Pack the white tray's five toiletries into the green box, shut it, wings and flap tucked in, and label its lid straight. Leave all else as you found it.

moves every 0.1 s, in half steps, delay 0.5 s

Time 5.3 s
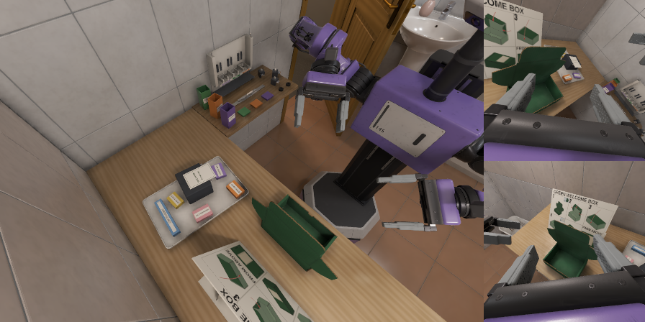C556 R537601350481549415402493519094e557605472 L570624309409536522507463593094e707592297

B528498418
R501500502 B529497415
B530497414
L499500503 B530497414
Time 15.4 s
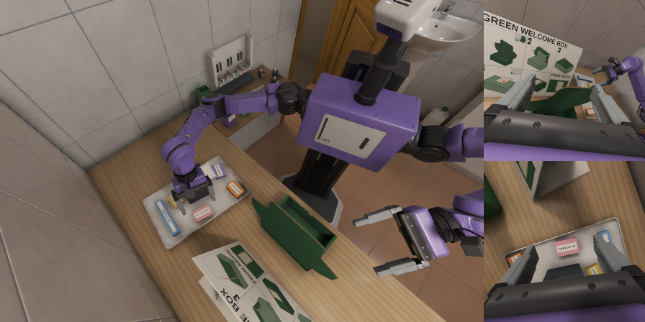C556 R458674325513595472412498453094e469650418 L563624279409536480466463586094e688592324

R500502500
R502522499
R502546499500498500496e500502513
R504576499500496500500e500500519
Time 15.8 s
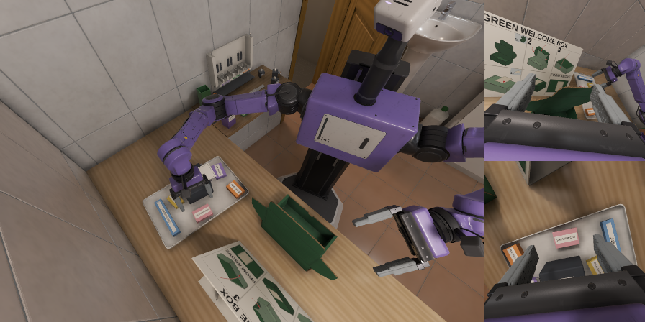C556 R456678328513596476412500452094e469651419 L563623279409536480466463586094e688592324

R501596497498496501500e500496523
R503604497498496501500
R503600497
R506584494500498500500
R505566492500498500497
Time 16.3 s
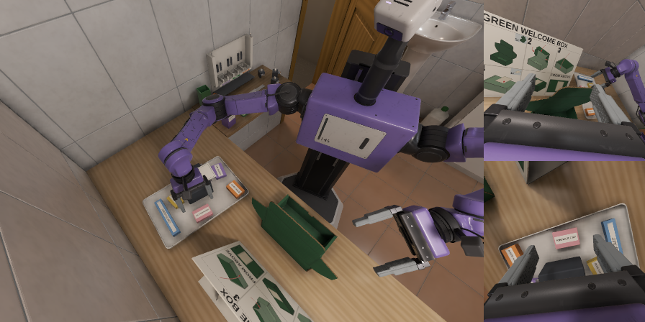C556 R457682328513596476412500452090e469652420 L563624279409536480466463586094e688592324

R505548490
R505534492
hold
R502508499
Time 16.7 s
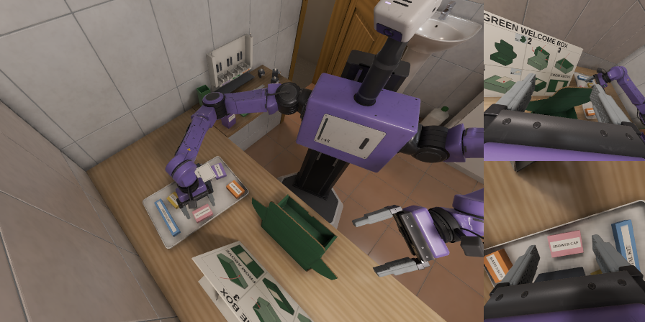C556 R457698328513596476413500450090e469653422 L563623279409536480466463586094e688592324

hold
hold
R500500500
R500500500500500500474
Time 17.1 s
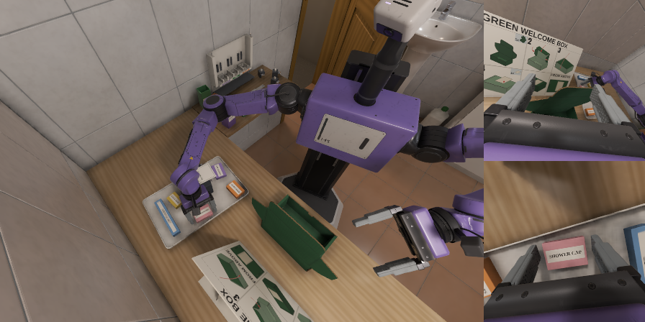C556 R458707326514596476414500449087e469655421 L563623279409536480466463586094e688592324

hold
hold
hold
hold
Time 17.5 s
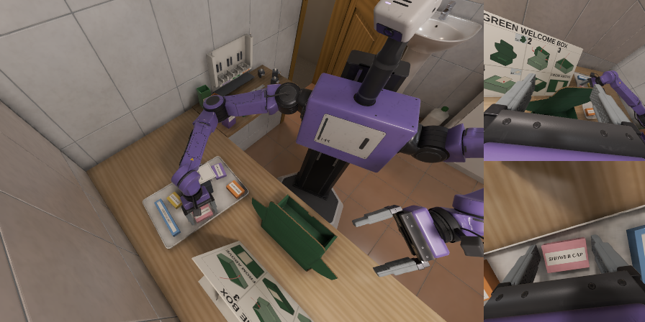C556 R458707326514596476414500449085e469655421 L563623279409536480466463586094e688592324

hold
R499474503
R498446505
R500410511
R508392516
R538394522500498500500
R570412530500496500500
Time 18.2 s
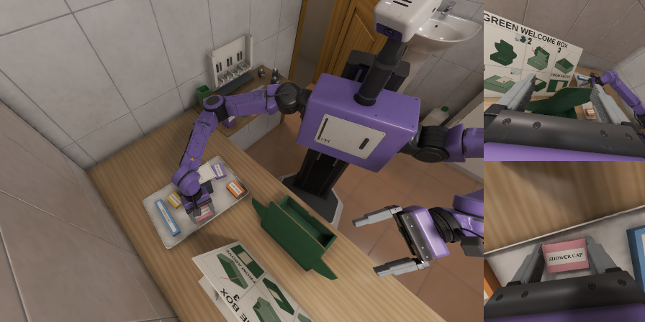C556 R458707326514596476414500449068e469655421 L563624279409536480466463586094e688592324

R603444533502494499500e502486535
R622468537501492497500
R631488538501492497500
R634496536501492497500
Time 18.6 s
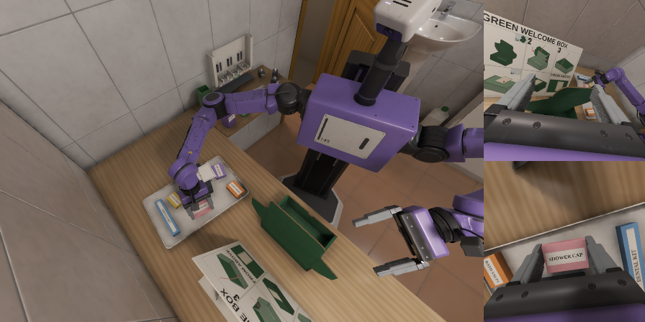C556 R458693328513596476414499450069e469650423 L563624279409536480466463586094e688592324

R638500533501492497500
R638502529501492497500
R640502517499492498500
R639502503499490498500
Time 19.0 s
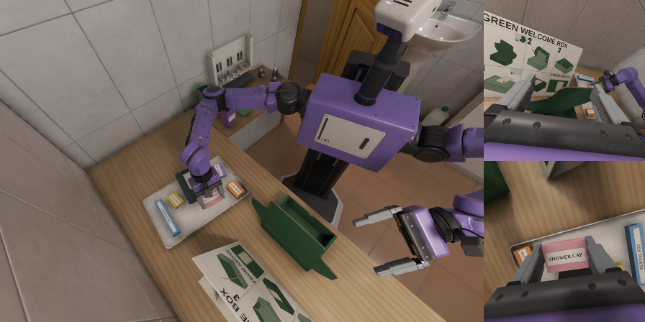C556 R475684333514596476415499447068e469647429 L563623279409536480466463586094e688592324

R636502483500490500500
R631502463502490499500
R624504442500492500500
R616504426499492498500
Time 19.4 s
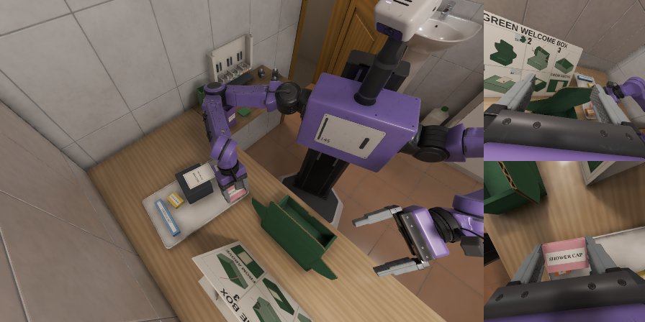C556 R497683339515596477418499443068e469647431 L563623279409536480466463586094e688592324

R604504411499492498500
R596502401499492498500
R590502395498492501500e551512365
R586502392498492501500
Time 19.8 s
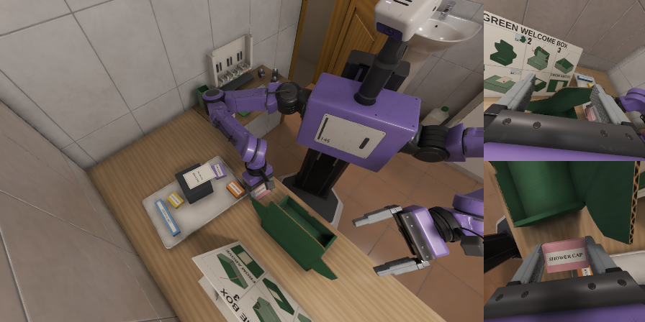C556 R519684336516596478421500439068e469651415 L563623279409536479466463586094e688592324

R581504396497494499500
R574504405497494499500
R559504421
R545502441497496499500
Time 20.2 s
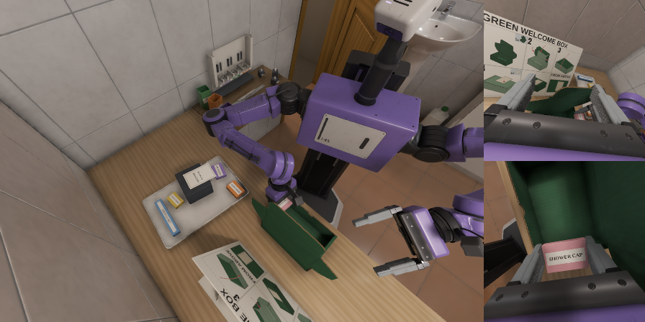C556 R536684321518596480424501435068e475653391 L563623279409536479466463586094e688592324

R525500463
hold
hold
hold
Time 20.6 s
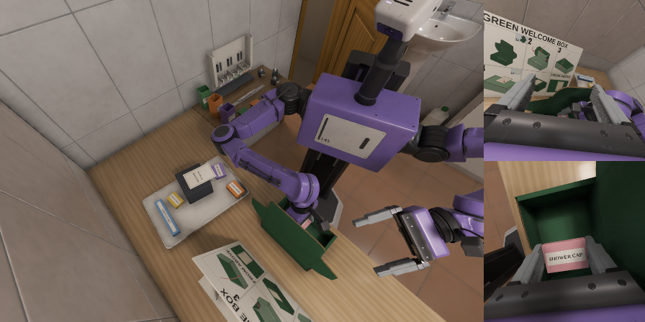C556 R550685305519596480426500432068e485653374 L563624278409536479466463586094e688592324

R500500500
hold
R499514498
R499538496
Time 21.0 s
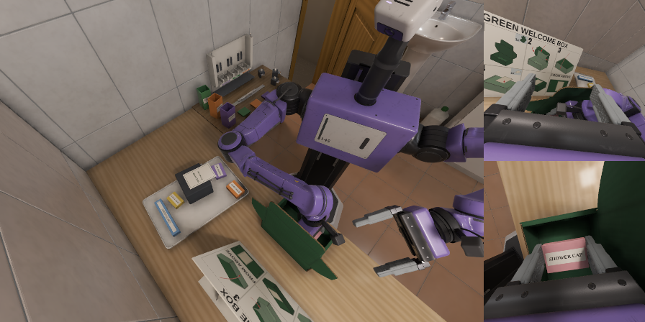C556 R554685299519596480427500431068e488653370 L563624278409536479466463586094e688592324

R496566495501500502500
R495588493
R495592493e506550511
R497582497
R499562498
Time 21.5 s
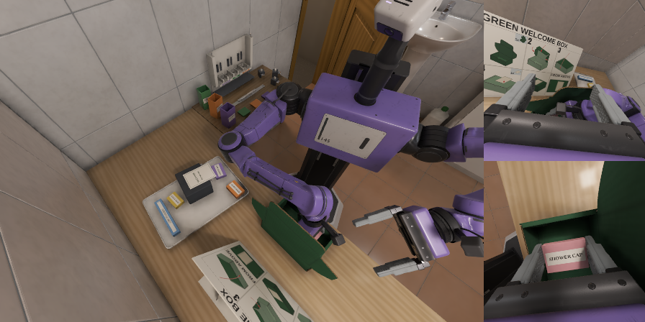C556 R554686298519596480427500431068e489654370 L563623279409536480466463586094e688592324

R500544500
R500528500
hold
R500506500500500500510
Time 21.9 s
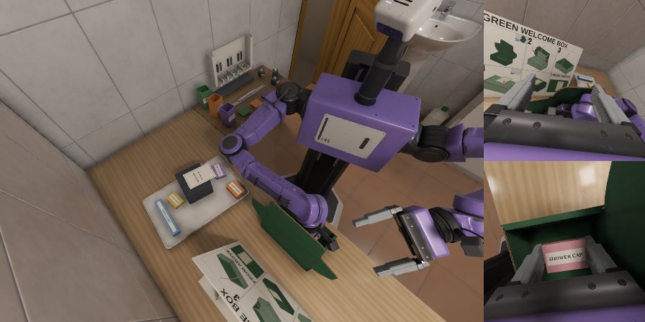C556 R553700297519596480427500431068e489661371 L563624278409536480466463586094e688592324

hold
hold
hold
hold
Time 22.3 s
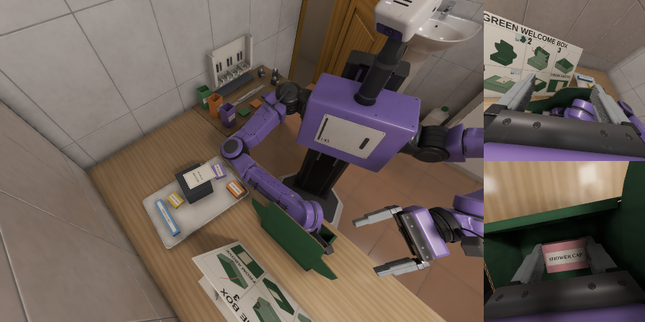C556 R553707297519596480427500431068e490664372 L563623279409536480466463586094e688592324

hold
R494472506
R488444513
R478412527
R468398541
R456404567497500499500e451464552
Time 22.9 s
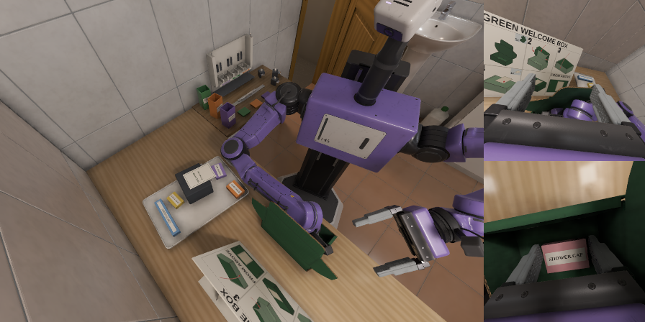C556 R553708297519596480427500431078e490664372 L563624279409536480466463586094e688592324

R445422590497500497500
R438450610496500495500
R433470620496500495500
R427488622496500495500
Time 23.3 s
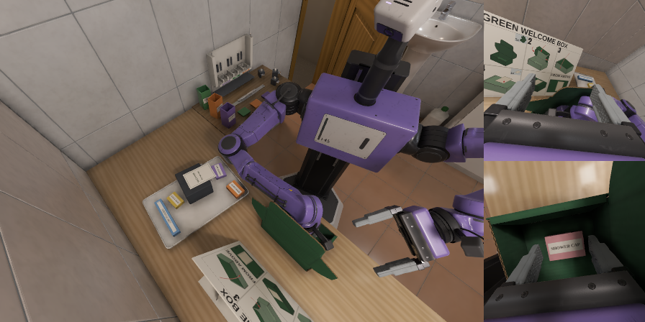C556 R550696301519596480427500431078e486658374 L563624278409536480466463586094e688592324

R421496618496502495497
R411502611496502495500
R401508604498502494496
R393514592498500494500
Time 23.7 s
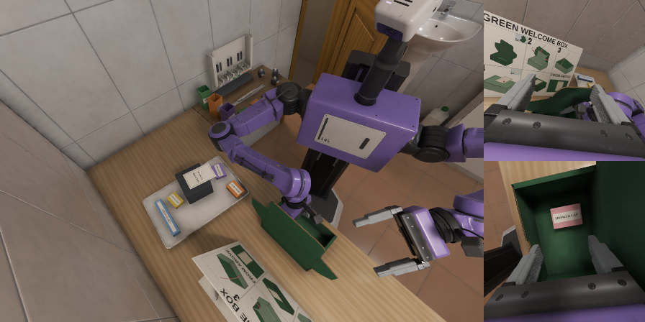C556 R541686317521595477427499432078e476655390 L563624279409536480466463586094e688592324

R385518582496500495497
R378522570496502495500
R373522561496502495497
R377524553496502495500
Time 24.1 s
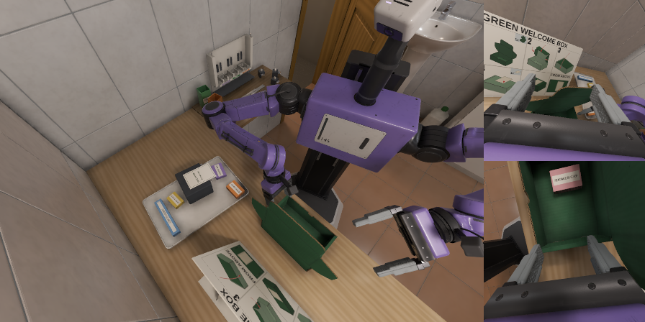C556 R527685335523594473426499432072e469652418 L563623279409536480466463586094e688592324

R385522546
R405520539497502497500
R428514530
R456508518
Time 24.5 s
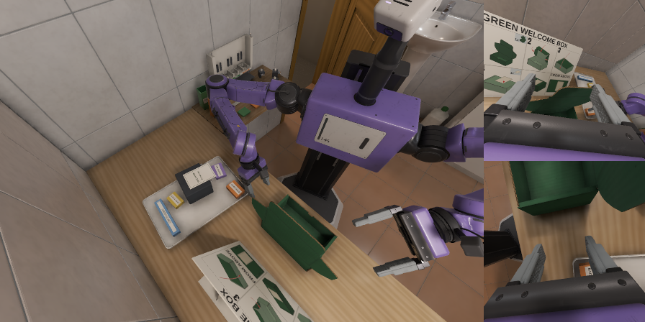C556 R507689347526592471426500433066e473642445 L563623279409536480466463586094e688592324

R477504508498500501500
R492502503
hold
hold
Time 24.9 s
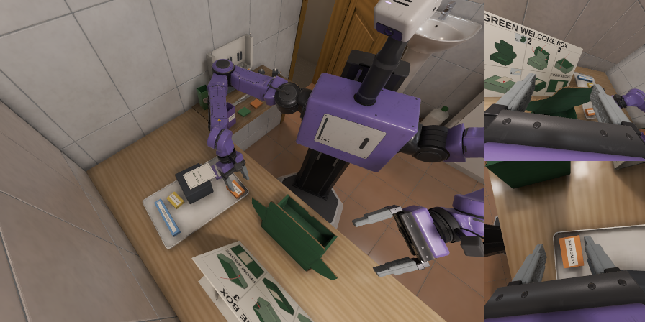C556 R490692354528591469425500433066e478636455 L563623279409536480466463586094e688592324

R507520495
R513540489502500499500
R516556486
R514556486
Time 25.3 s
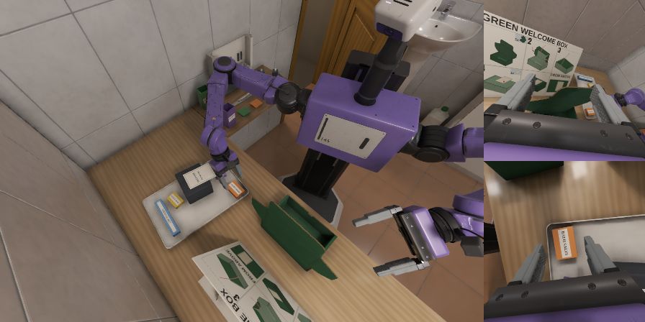C556 R487692355528591468425500433066e479635456 L563624279409536480466463586094e688592324

R513548489
R510536492
R507520495
hold
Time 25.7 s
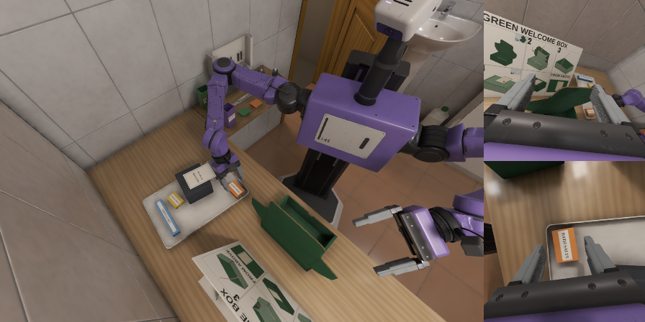C556 R489697354528591469426500433066e477637454 L563623279409536479466463586094e688592324

hold
hold
R500500500500500500471
hold
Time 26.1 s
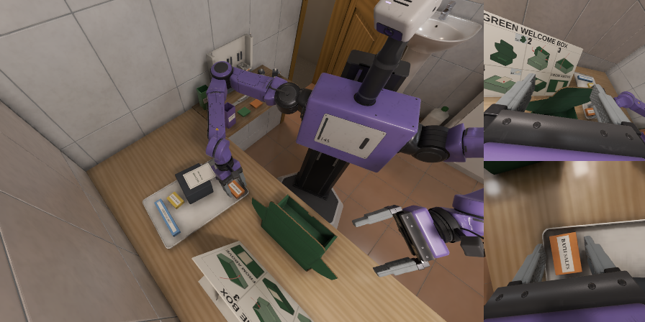C556 R491704352528591469426501433066e476639452 L563623279409536479466463586094e688592324

hold
hold
hold
hold
R497472503
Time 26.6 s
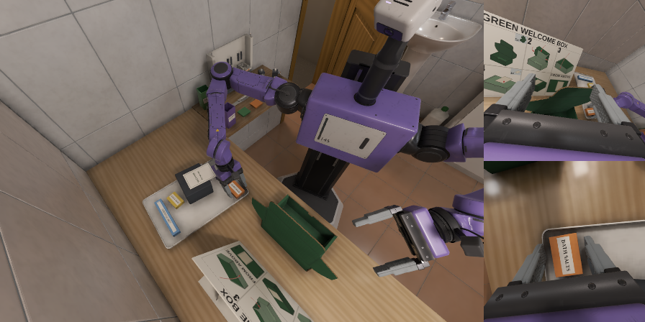C556 R491705352528591469425500433049e476639452 L563623279409536480466463586094e688592324

R496442506
R498404505
R510384498
R541392479
R573416454
R601450433500498500500
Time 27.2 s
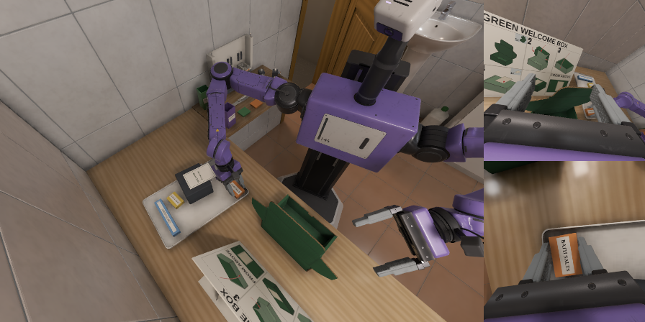C556 R490703352528591469425500433045e476638453 L562624278409536480466463586094e688592324

R614476420
R618492415
R618500410497498499500e473552356
R615502407e486554350
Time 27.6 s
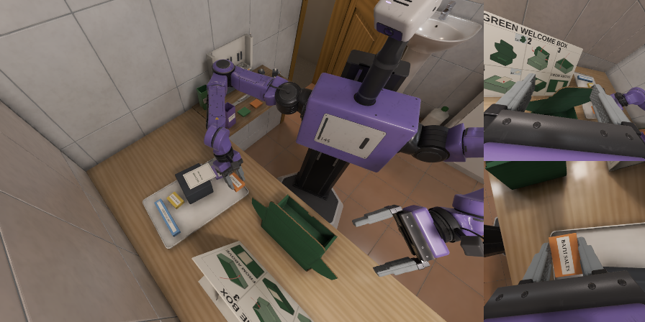C556 R495684350528591469425500433045e476638451 L563623279409536479466463586094e688592324

R612504404497498499500e499546345
R604506405e512534351
R595506410498498501500e524524360
R579504425
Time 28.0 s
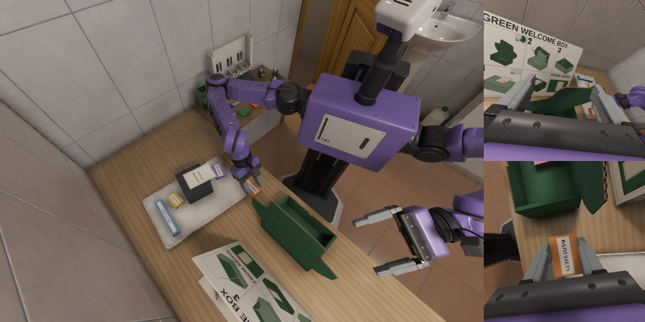C556 R512681338528591470426500433045e469646431 L563624279409536479466463586094e688592324

R561504444
R536502466
hold
hold
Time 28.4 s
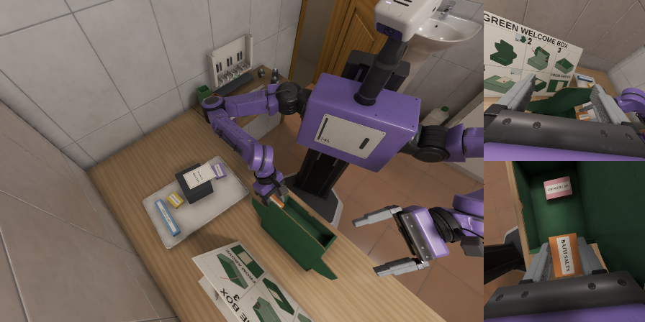C556 R530682323529591470427500432045e470652405 L563624278409536479466463586094e688592324

hold
hold
hold
R497526499
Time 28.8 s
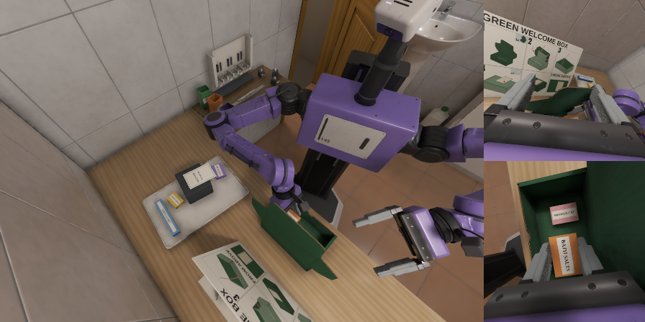C556 R540682314529591469427500432045e473653394 L563624278409536479466463586094e688592324

R496552499
R493580498
R492592496500498500500
R495588498
R496574499
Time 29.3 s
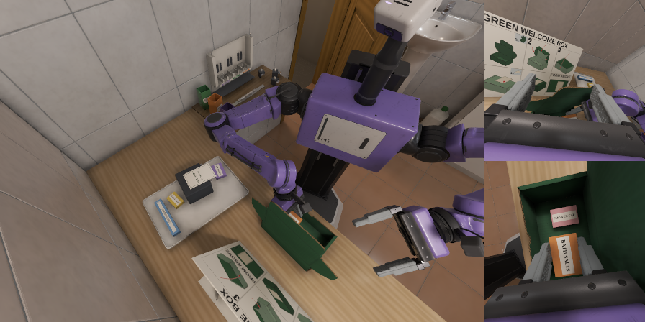C556 R540683313529591469427500431045e473654394 L563623279409536480466463586094e688592324

R498552501
R498536501
R500520500
R500508500500500500510
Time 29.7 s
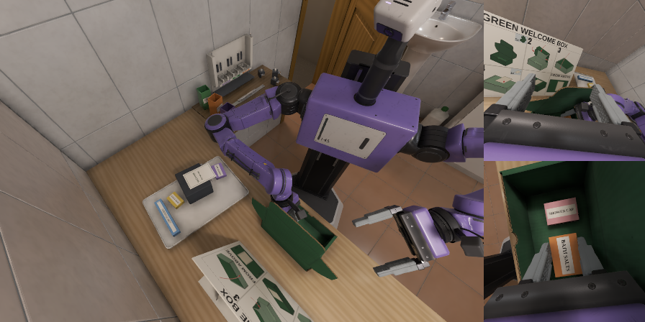C556 R539697313529591470428500431045e474659397 L563624279409536480466463586094e688592324

R500502500500500500509
hold
hold
hold
